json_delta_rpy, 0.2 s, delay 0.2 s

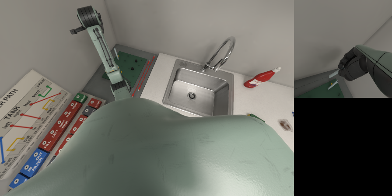R 803 74 1214, 29 1 -96, 96 3 29, 1, tips 20 46 148, 31 65 149, 8 68 149, -14 51 68. Base. Camera 86 -20 1641, 38 -14 -91, -34 -94 0

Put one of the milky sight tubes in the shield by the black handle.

{"arm": {"position": {"x": -40.5, "y": 38.4, "z": 0.1}, "rotation": {"roll": 0.4, "pitch": -0.7, "yaw": 3.7}, "grip": 0.00}}
